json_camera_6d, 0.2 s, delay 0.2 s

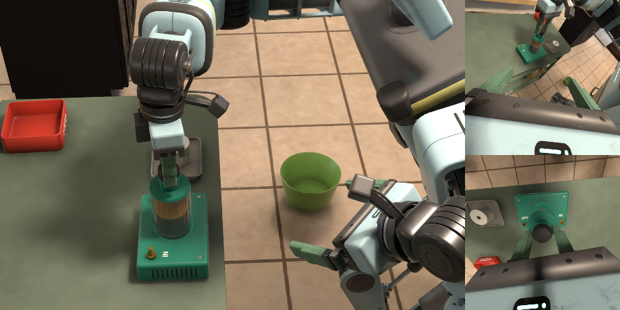R -104 23 1167, 0 74 67, 20 66 -73, 43. L 125 82 945, -54 -4 84, 66 -64 40, 110. Base. Camera 1786, 0 -74 -67
{"right": {"position": [-0.104, 0.023, 1.167], "rotation": [0.980, -0.132, 0.146, 0.197, 0.660, -0.725], "gripper": 0.043}, "left": {"position": [0.125, 0.082, 0.945], "rotation": [-0.523, -0.767, -0.371, 0.658, -0.641, 0.396], "gripper": 0.110}, "base": [0.000, 0.000, 0.000]}

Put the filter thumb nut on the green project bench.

{"right": {"position": [-0.104, 0.023, 1.167], "rotation": [0.768, 0.432, -0.473, -0.640, 0.514, -0.571], "gripper": 0.043}, "left": {"position": [0.125, 0.082, 0.945], "rotation": [-0.523, -0.767, -0.371, 0.658, -0.640, 0.397], "gripper": 0.110}, "base": [0.000, 0.000, 0.000]}
